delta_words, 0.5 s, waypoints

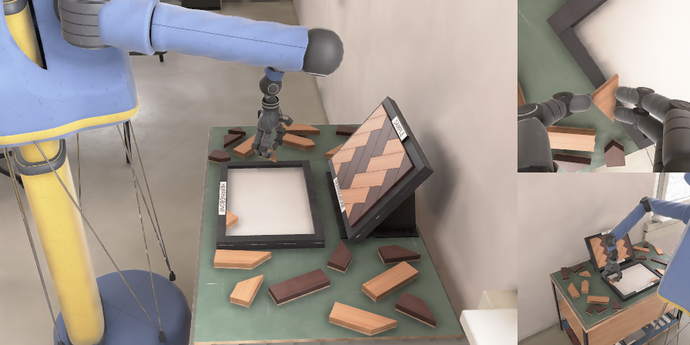R 38 998 1637, 1 100 1, -57 1 -82, 30, tips 0 -28 159, 15 25 161, -15 25 160. Base. Camera 1094, 0 55 83, 100 0 0

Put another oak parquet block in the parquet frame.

R left 99 down 8 near 72 cw 43 tipleft 1 close 15t500512494i500490495m500492496 B500500500
